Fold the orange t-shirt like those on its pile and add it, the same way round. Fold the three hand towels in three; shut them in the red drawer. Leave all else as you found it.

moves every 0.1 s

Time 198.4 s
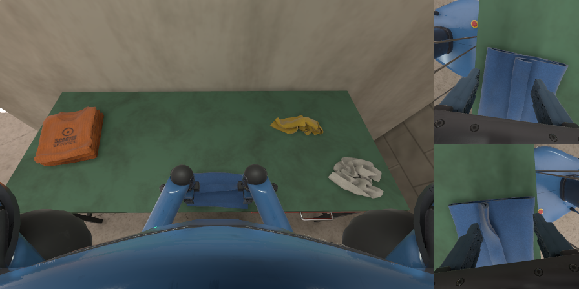C560 R531698304500600500501500400076e560648230 L470698304500600500500500600076e436648232 E500560

hold
R496506508495500500500 L504506506495500500500
R493511515490500500500 L507511512490500500500
R493512517487500500500 L507512515487500500500
R494512515487500500500 L507512513487500500500
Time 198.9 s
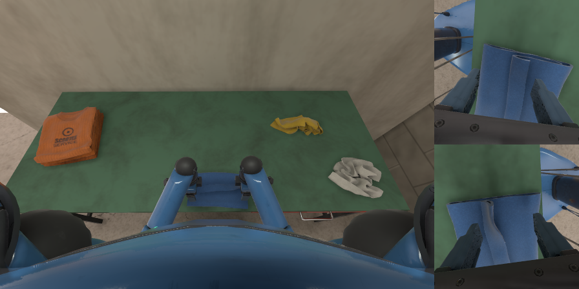C560 R529702309500599488500488401076e555650242 L472702308500599488500512599076e441650242 E500560

R496511510488500500500 L505511509488500500500
R498510505489500500500 L503510504489500500500
R499510500492500500500 L501511500492500500500
R499511498496500500500 L501511498496500500500
R500510497498500500500 L500510498498500500500
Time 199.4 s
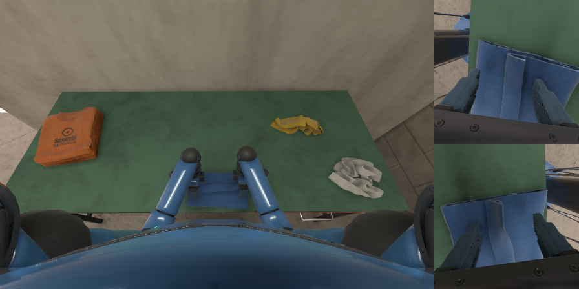C560 R527708311500596471500471404076e551651252 L474708310500596471500529596076e446651252 E500560

R500508497498500500500 L500508497
R500504495 L500504494499500500500
R500501492 L500501491
R500498490 L500498491
R500496491 L500496492
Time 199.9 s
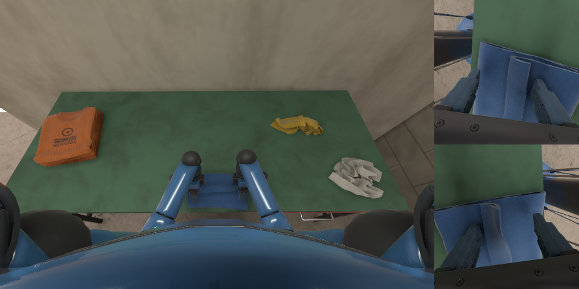C560 R527710308500595469500469405076e552651250 L474710307500595469500531595076e445651250 E500560

R500495493 L500495492
R500494494 L500494493
R500494494 L500494494
R500494494 L500494493
R500495493 L500495492
